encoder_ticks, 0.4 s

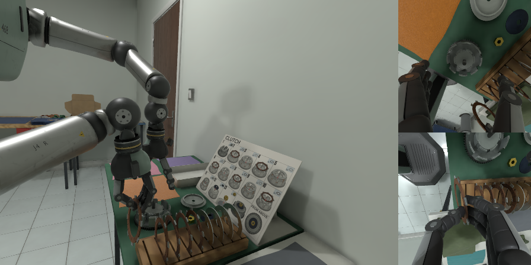R joints 2 27 -43 124 57 -108 -11, 389 -170 167, 13 0 -99, 99 6 13, 0, tips 0 -7 144, 23 7 146, 0 8 146, -23 8 146. L joints 84 5 -115 84 -64 -4 -69, 480 -11 154, 0 0 -100, 51 -86 0, 126, tips 0 76 145, 23 -74 147, 0 -74 147, -23 -74 147. Torso joints 926. Base. Camera 296 -658 458, 46 86 -19, 89 -46 7
2070,2353,1554,3454,2693,820,1927,0,0,-7,144,23,7,146,0,8,146,-23,8,146,3001,2102,743,3009,1317,2001,1260,126,0,76,145,23,-74,147,0,-74,147,-23,-74,147,926,0,0,2048

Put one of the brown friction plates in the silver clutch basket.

2050,2444,1369,3548,2644,1049,2104,1,0,13,133,23,-5,140,0,-4,141,-23,-5,140,3000,2102,743,3006,1317,2002,1259,126,0,76,145,23,-74,147,0,-74,147,-23,-74,147,926,0,0,2048
